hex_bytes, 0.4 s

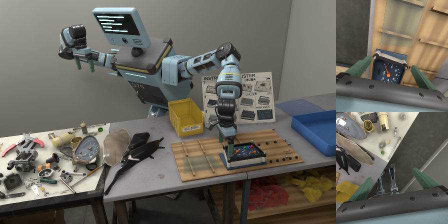R -505 417 1420, 0 100 0, -81 0 59, 110. L 217 697 969, 1 100 0, -15 0 99, 110. Base. Camera 792, -3 46 89, 100 7 0

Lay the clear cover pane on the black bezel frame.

800800800800800800000C198138047F380E7E3000800800800
